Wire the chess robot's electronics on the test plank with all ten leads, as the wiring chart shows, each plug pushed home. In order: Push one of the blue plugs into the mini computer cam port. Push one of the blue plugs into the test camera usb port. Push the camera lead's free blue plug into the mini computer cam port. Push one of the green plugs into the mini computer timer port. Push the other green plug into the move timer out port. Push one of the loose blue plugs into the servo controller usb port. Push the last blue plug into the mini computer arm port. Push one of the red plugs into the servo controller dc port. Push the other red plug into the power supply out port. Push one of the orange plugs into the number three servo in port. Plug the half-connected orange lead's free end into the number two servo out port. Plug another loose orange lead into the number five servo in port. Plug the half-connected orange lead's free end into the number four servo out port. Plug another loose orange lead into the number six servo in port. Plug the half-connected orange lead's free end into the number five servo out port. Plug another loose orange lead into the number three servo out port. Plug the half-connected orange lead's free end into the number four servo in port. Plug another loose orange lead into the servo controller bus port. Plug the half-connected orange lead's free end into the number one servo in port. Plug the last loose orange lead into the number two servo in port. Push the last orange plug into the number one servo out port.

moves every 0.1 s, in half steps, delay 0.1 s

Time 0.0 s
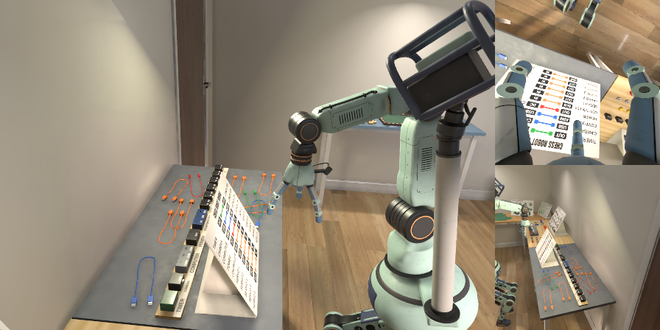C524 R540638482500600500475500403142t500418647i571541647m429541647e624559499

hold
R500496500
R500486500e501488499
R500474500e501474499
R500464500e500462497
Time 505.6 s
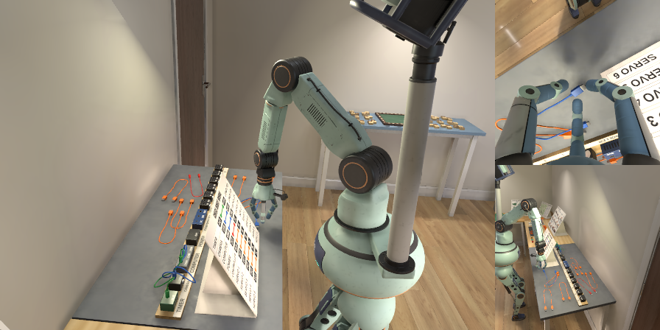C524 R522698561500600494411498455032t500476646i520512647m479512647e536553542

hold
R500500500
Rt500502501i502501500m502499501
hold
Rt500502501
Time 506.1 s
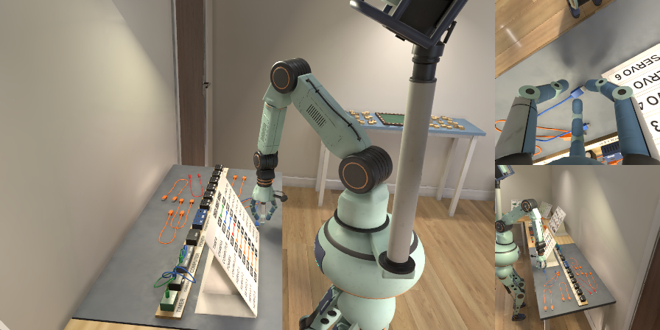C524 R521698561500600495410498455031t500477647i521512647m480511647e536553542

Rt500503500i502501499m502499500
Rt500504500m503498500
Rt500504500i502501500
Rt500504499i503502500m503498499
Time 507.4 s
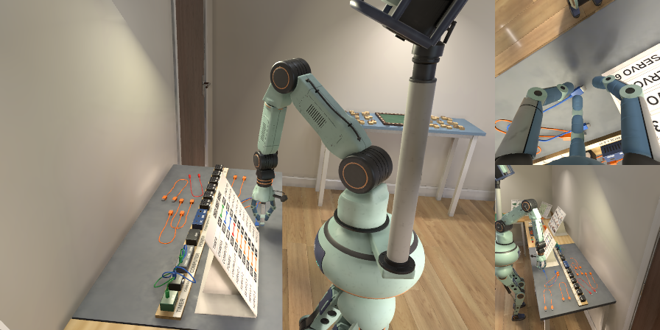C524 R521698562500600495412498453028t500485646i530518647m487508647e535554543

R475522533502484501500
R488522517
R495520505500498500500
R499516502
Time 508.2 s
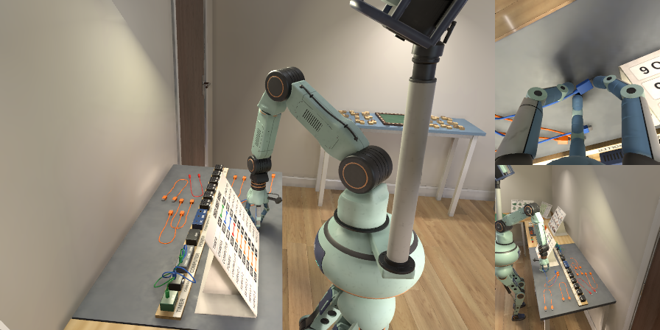C524 R516705567500600496417498445028t500485646i531518647m487508647e532561546

Ri500500499
hold
hold
R500502500
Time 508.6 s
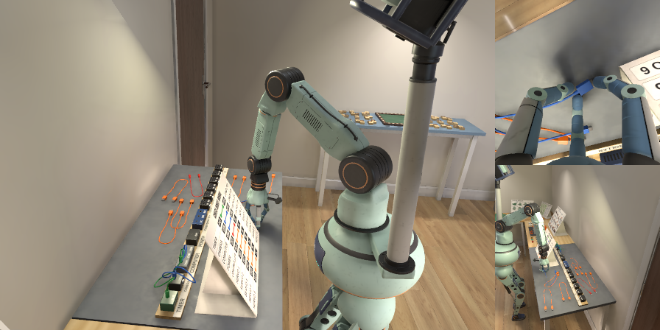C524 R516705567500600496417498445028t500485646i531518646m487508647e532561546

Ri501499501
R500502500i500499501
Ri498498501m499500500
Rm499501500
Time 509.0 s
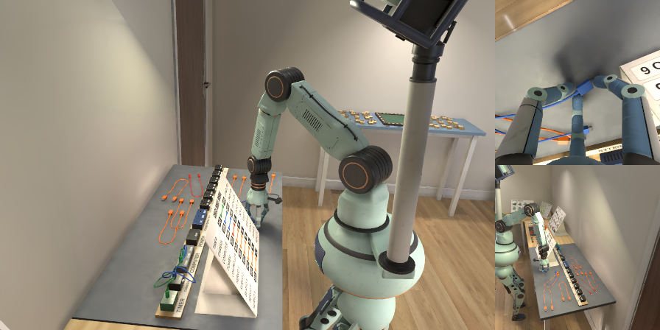C524 R516705568500600496417498445028t500485646i532518647m487507646e532561546

Ri498500500m498501500
R500502500m498501501
Rt500503500i500502499m502499500
Ri501502499
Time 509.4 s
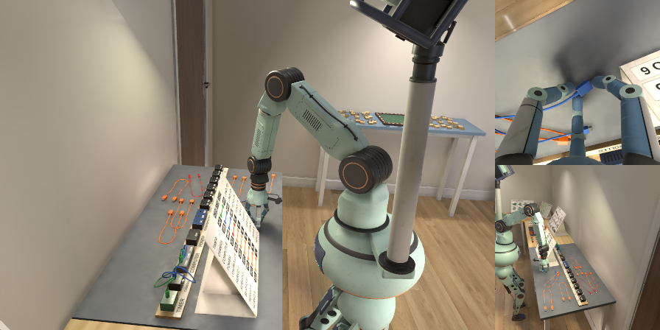C524 R516705567500600496417498445027t500485646i530517647m486508646e532561547

Rt500503500i501502499
Rt500503500i501501500m502499500
Rt500503500i501500501m502498500
Rt500503500i500499501
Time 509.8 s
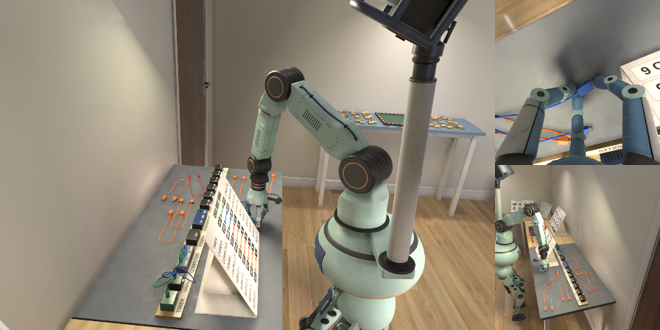C524 R516705568500600496417498445024t500489647i531519646m489507646e532561546

Rt500503499
Rt500503500i499498500m502498500
Ri499497500
hold
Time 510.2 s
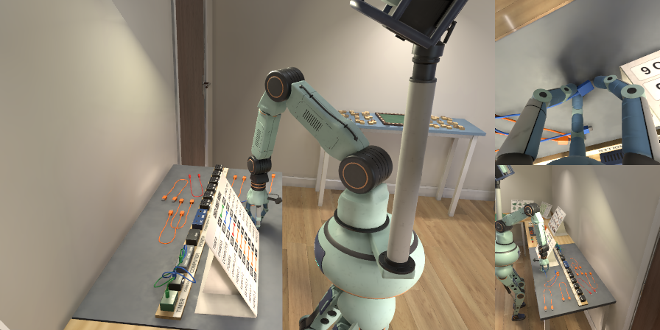C524 R516705568500600496417498445023t500490647i531518647m490506647e532561546

Ri499497499
hold
hold
R500504502481500498500
R499502506460500497500
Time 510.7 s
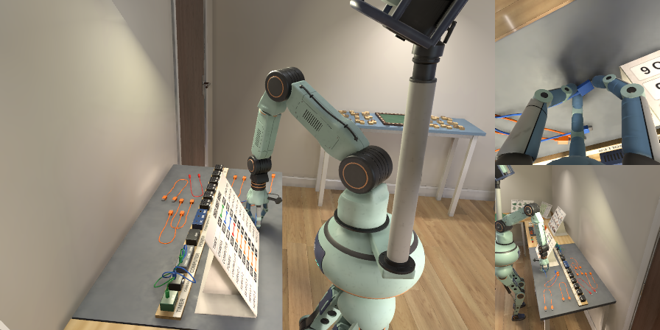C524 R516705568501600491417496445021t500491647i531516646m490506647e533562548

R498502509452500497500t500499499i500502500m503498499
R498502509450502497500t500498499
R499502506450502497500i500502501
R501502506454500498500
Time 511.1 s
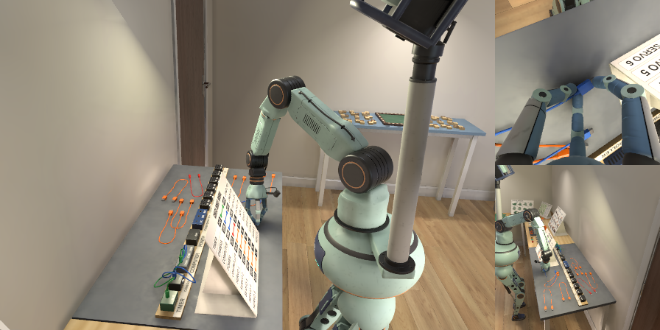C524 R516704568503590457416479450022t500489646i531517646m491505647e536573558

R501500504471500501500
R500500502490500500500t500501500m502499499
hold
Rt500503500
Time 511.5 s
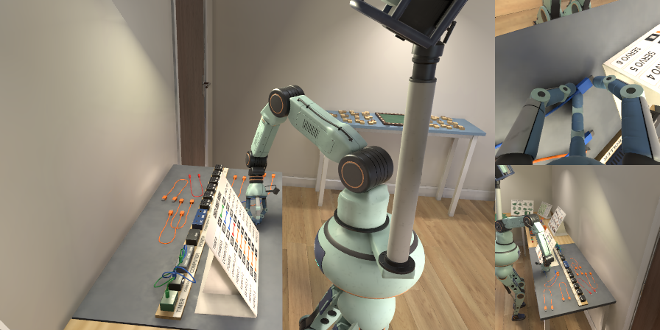C524 R516704569503584446416473453022t500489647i531518647m492505647e537579562

Rt500503500
Rt500500499i495497500m500499500
Rt500499500
Ri495497500
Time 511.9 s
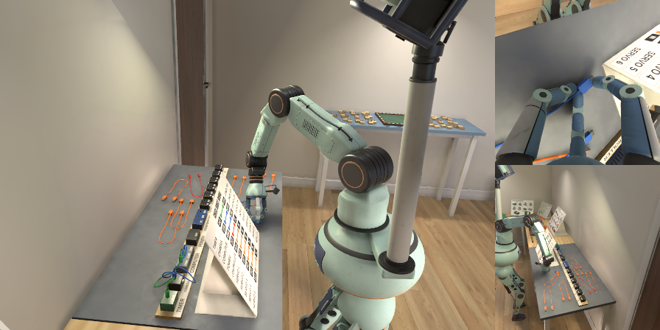C524 R516704569503584446416473453020t500489647i528516647m491506647e537579562

Ri495497500
Ri495497500
Ri495497500
Ri495497500
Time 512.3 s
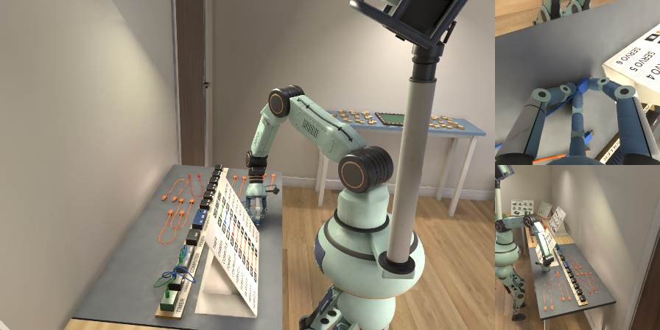C524 R516704569503584446416473453015t500489647i522513647m491505647e537579562

Ri495497500
Ri495497500
Ri495497500
Ri495497500
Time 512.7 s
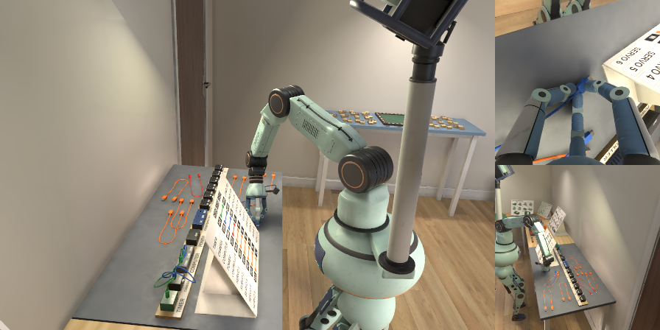C524 R516704569503584446416473453011t500489647i517509647m491505647e537579562

Ri495497500
Ri494497500
Ri494497499
Rt500502499i497499498m502499498
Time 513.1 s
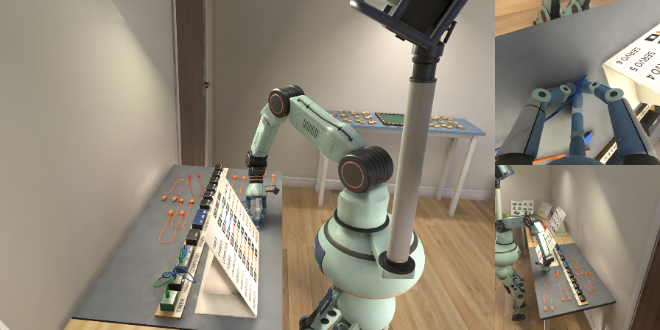C524 R516704569503584446416473453008t500489647i512507648m491505647e537579562

Rt500506498i493496496m507496497
Rt500509496i489494494m511494494
Ri489494494m511494494
Rt500508496m511494494
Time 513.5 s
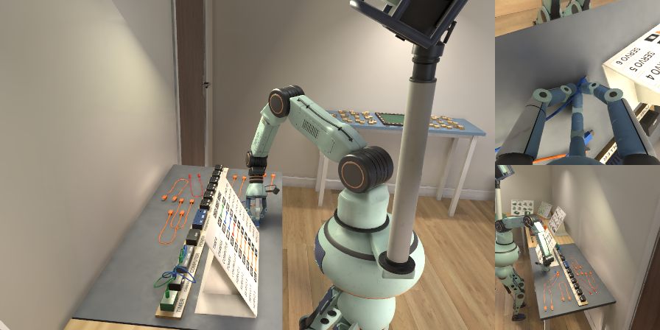C524 R516704569503584446416473453005t500490647i511507647m492505647e537579562

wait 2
R500502500500500500500
hold
R498500500
hold
R500498500
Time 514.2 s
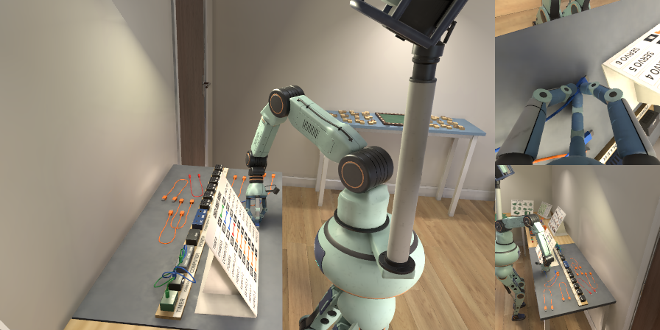C524 R516704569503584445416473453005t500490647i511506646m492505647e537579562

R500498500t500506497i493496496m508496496
R500496500
R500494500
hold
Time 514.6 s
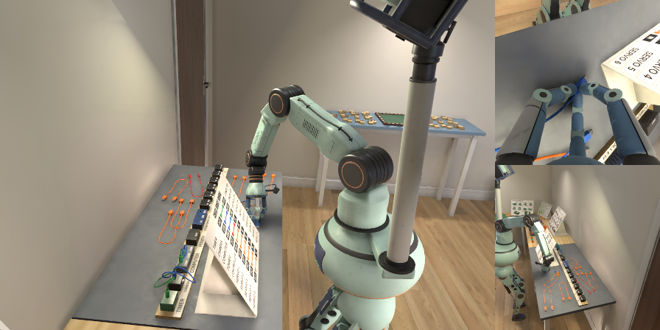C524 R516703569503584446416473453004t500490647i510506646m492505647e537578562

hold
hold
R500466500
R500432500
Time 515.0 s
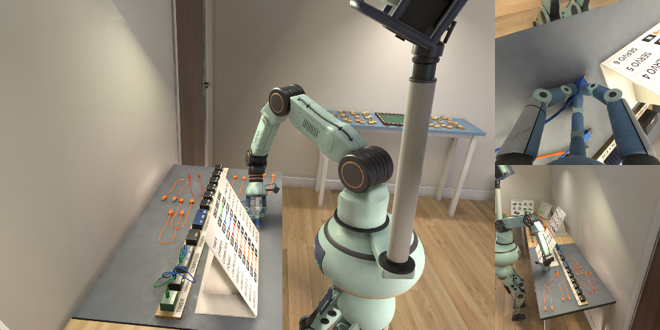C524 R516700569503584446416473453004t500490647i509506646m492505647e538576561

R500418500
R500426500t500507497i493496497m509494495
R500454502t500507496i492495496m510494494
Rt500507497i493496497m509494495
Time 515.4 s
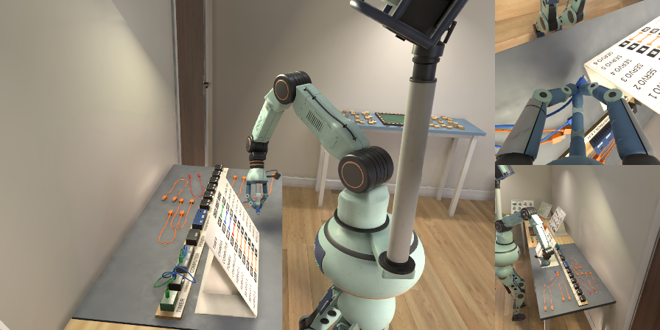C524 R516685569503584446416473453003t500490647i509505646m492505647e541564557

Rt500506497i494497497m508495495
Ri495497497
Rm508495496
B501499500
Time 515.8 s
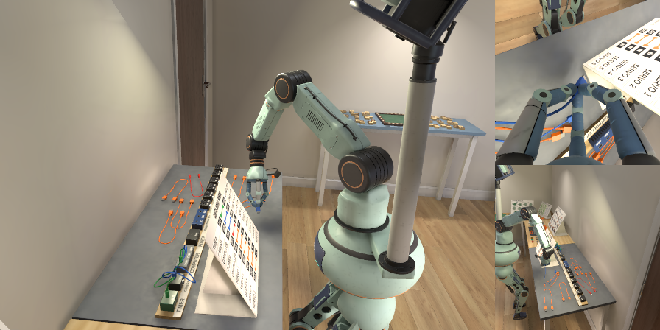C524 R516685569503584446416473453003t500490647i509505646m492505647e541565557

B509495500
R498500500 B521487500
B530481500
B532479500
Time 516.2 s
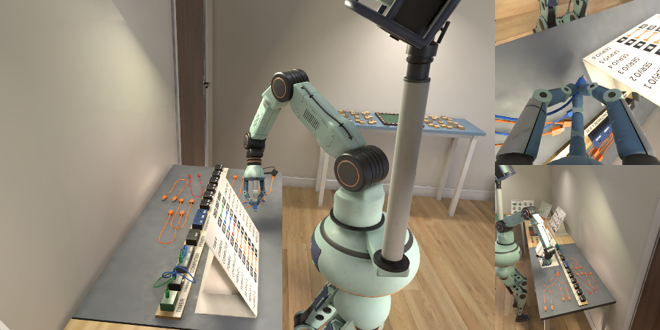C524 R509685574503584446416473453003t500490647i509505645m492505647e534565562

B525484500
hold
hold
hold
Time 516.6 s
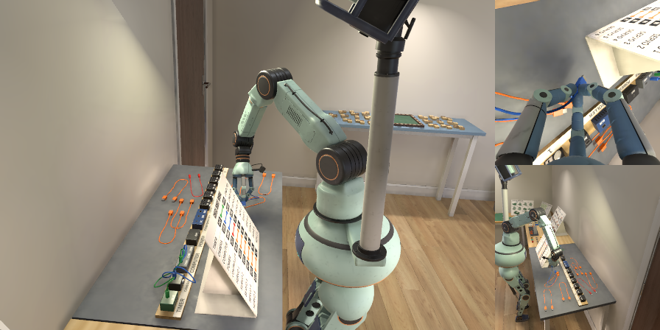C524 R503686579504584446416473453003t500490647i508505645m492505647e527565567

hold
hold
hold
hold
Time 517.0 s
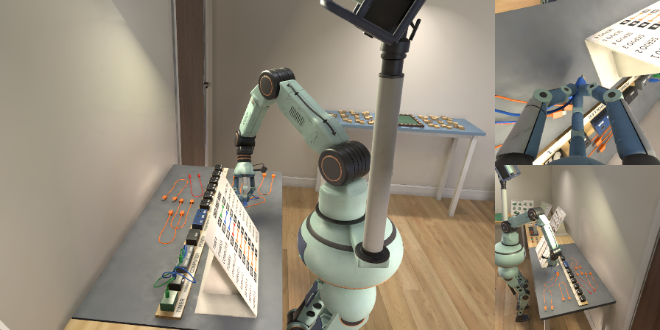C524 R503685579503584446416473453002t500490647i508504645m492505647e528565566

hold
hold
R477490497506512488500
R457478494511524475500
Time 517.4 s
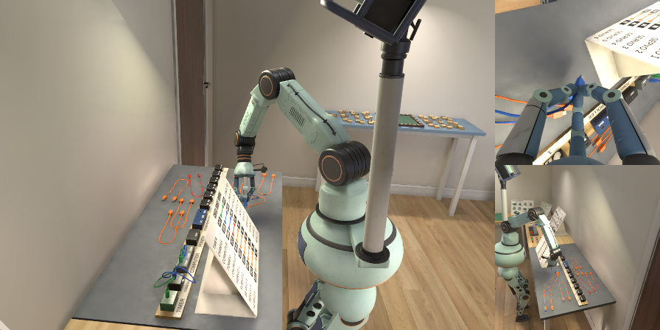C524 R502685578504585447414476456002t500490647i507504645m492505647e527564565

R444474490515532466500
R442476491518538461500t500507497i495497498m509494495
R447480492521542460500t500507496i494497497m510494494
R451480493524542462500t500508496i493496497
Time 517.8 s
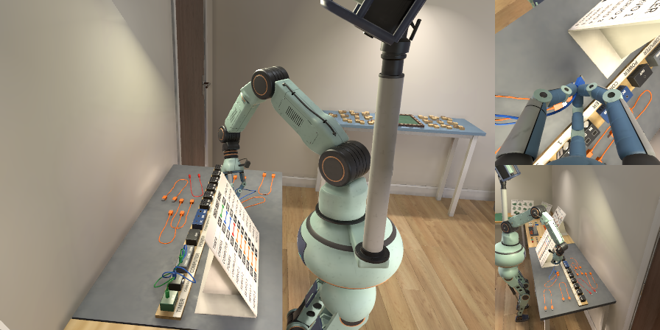C524 R490679577515588455402507480002t500490647i507504645m493505647e520563558

R453482491526542463500m511493493
R453484491527542465500t500508496
R454486488529544466500
R456488488532544468500
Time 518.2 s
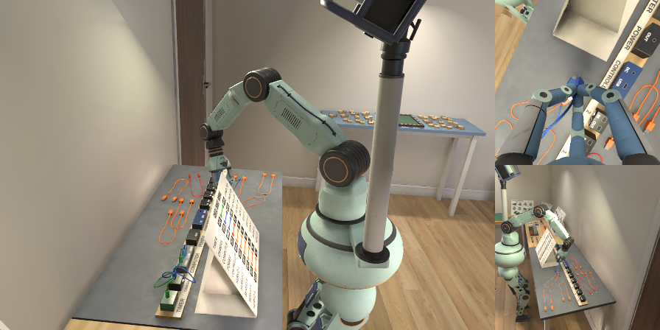C524 R480676575527590467407533516001t500491647i507504645m493505647e513564551

R458492485532544468500
R457494481534542469500
R454496480537542473500
R453498476537544475500
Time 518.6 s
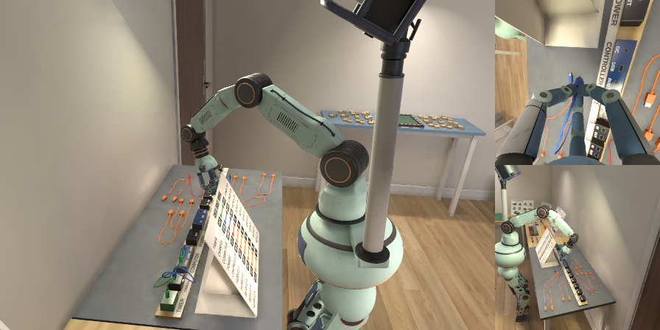C524 R471674571538590479427543553001t500491647i507504645m493505647e505568544

R454502472540544476500
R452506470540542478500
R450518469541542482500
R451534468540540485500
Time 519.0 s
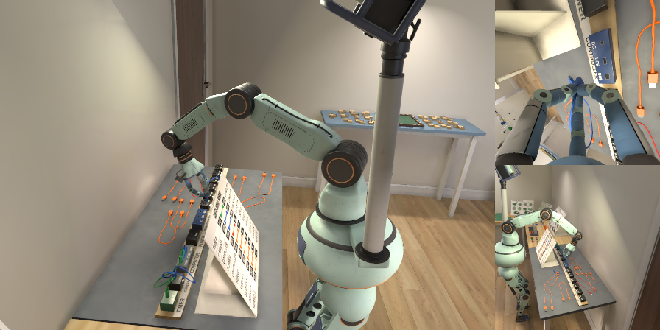C524 R461675565548587491456533584001t500491647i507504645m493505647e497577537

R468546479526526490500
R490550492
R500534500502500500500t500507497i495497497m509494494
Rt500506497i496498498m508495495
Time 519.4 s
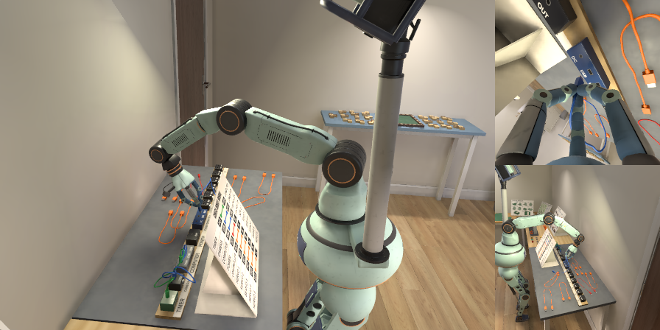C524 R457684563552585496468524592001t500491647i507504645m493505647e493588535

hold
hold
hold
hold
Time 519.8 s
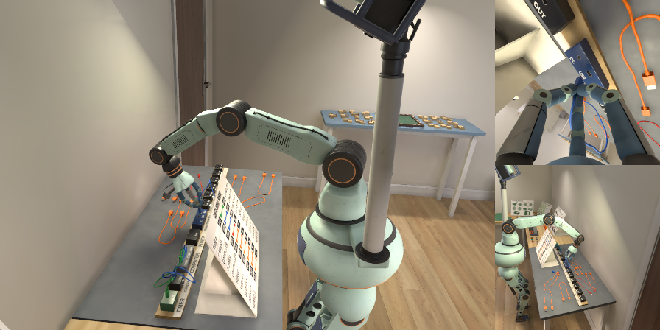C524 R457685563552585496468524592001t500491647i507504645m493505647e493588535

hold
hold
hold
hold
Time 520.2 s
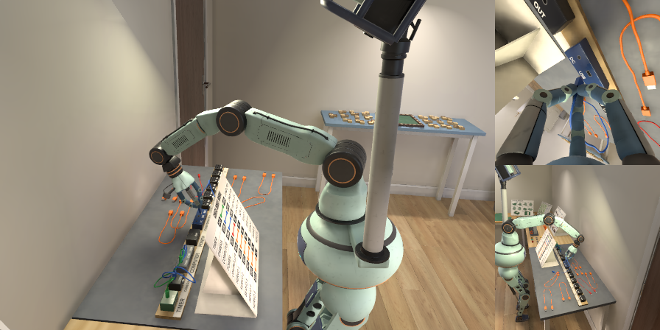C524 R457685563552585496468524592001t500491647i507504645m493505647e493588535

R500500500500500502500
R502502500505500513500
R504504499508498527500
R504504499510496535500
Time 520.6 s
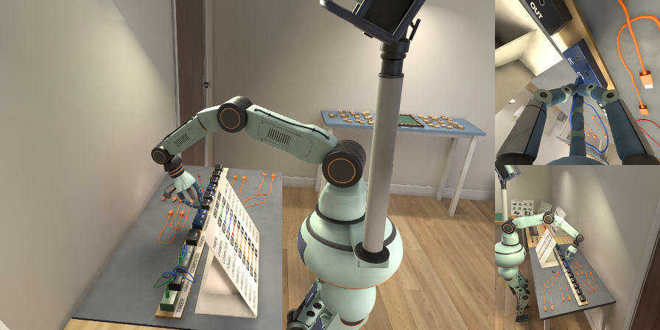C524 R457685563543590499465517592001t500491647i507504645m493505647e495580534

R504504499510496533500t500507497i495497497m509493494
R504504499507498521500t500508496i494496496m510493493
R502504500m511493493
Rt500506497i496498498m508494495
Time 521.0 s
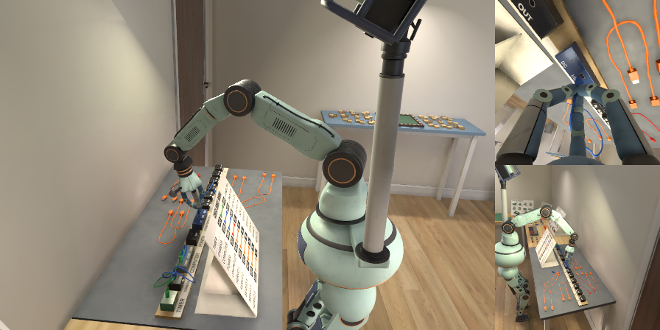C524 R457687563528596505461507592001t500491647i507504645m493505647e499570533

hold
hold
hold
R498502499
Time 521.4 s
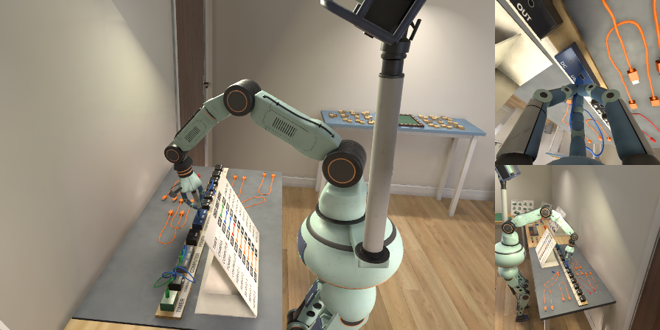C524 R457687563528596505461507592001t500491647i507504645m493505647e498570533

hold
R498504500
hold
R500504500
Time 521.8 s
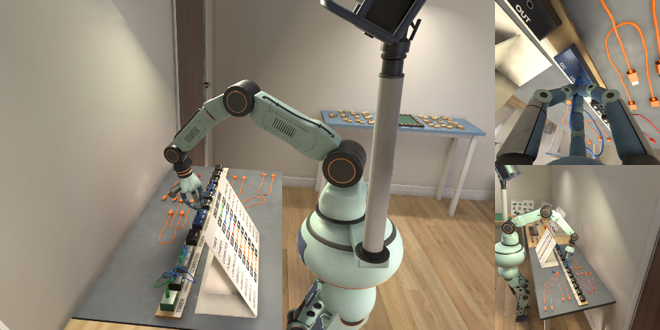C524 R456687563528596505461507592001t500491647i507504645m493505647e498571533

R500506500
hold
Rt500507497m509494495
Ri495497497m510493494
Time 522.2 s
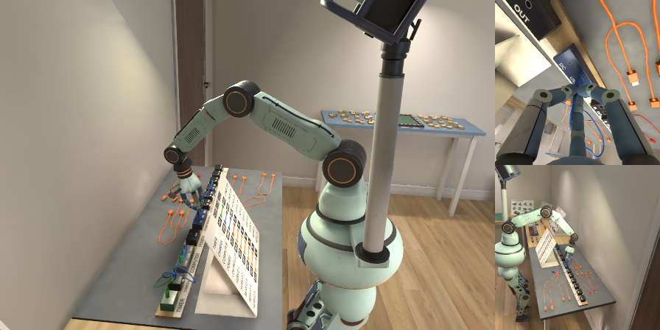C524 R456688563528596505461507592001t500491647i506504645m492505647e498571533

Rt500508496i494496496m511493493
hold
hold
R500504500499498506500
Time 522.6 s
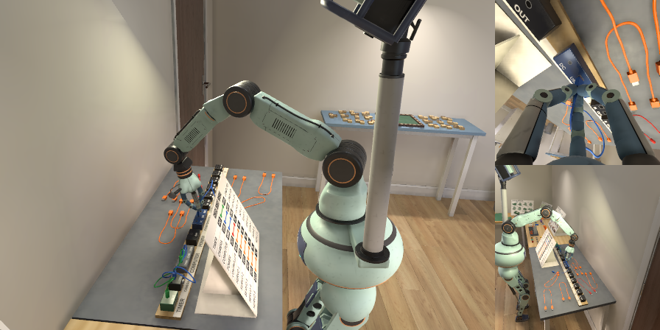C524 R457688563528596505461507592001t500491647i507504645m493506647e498571533

R502504500496496511500t500509495i492495495m512492492
R504506499497496513500
R502506500497496513500
R500508498497498513500
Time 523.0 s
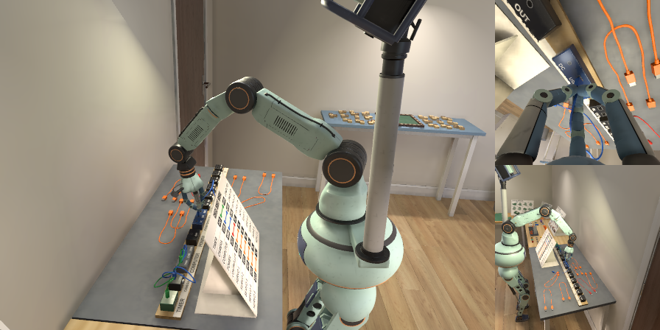C524 R457688563520598504458505591001t500491646i506504645m492505647e500567533

R500510498498498511500
hold
R500508498
hold
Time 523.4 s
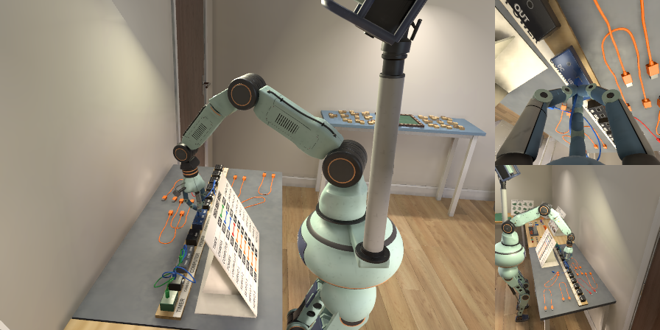C524 R457688563515599504457503590001t500492646i506504645m492505647e501565534

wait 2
R500510498
hold
R500512498
R500514498
R500516498
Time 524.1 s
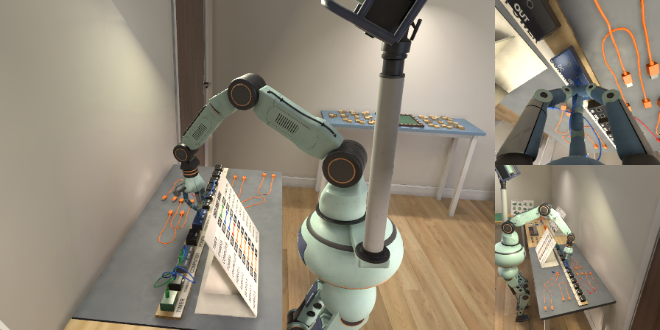C524 R457688563515599504457503590001t500492646i506504645m492505647e501565534

hold
R498514499
hold
hold
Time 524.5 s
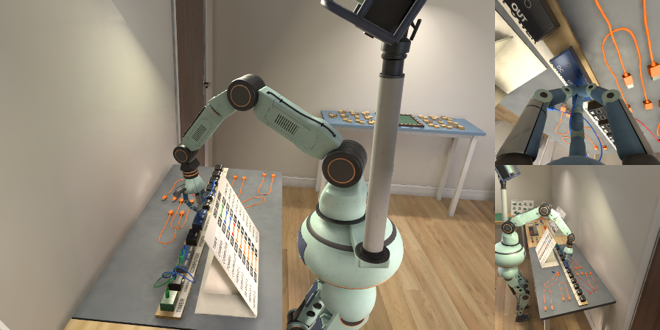C524 R457690563515599504457503590001t500492646i506504645m492505647e501566534

hold
hold
hold
R500506500
R500504500t500504498i497498498m508495495
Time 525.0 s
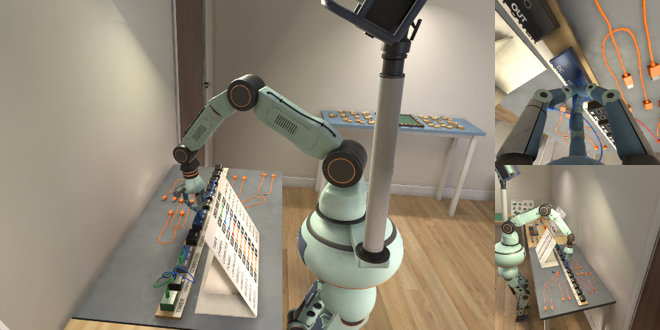C524 R457690563515599504457503590001t500491646i506504645m492505647e501566534

R500502498t500494499i506503500m498501498
R500498498t500487500i512507502m490506499
R498482499t500486501i513508502m488506500
R496464501m490506501
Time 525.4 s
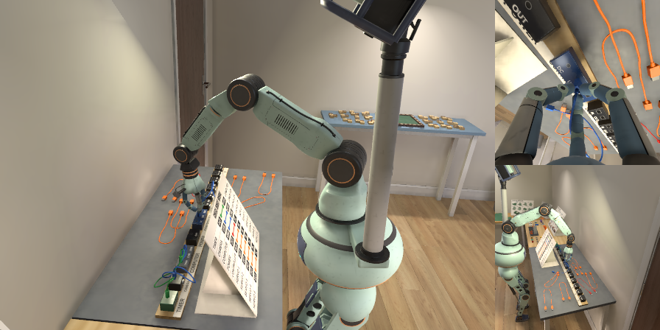C524 R456688563515599503457503590021t500480646i515509646m485509646e502565533

R494438499i505502501m495503501
R494424499t500499500
R496450499
R498484500t500501500
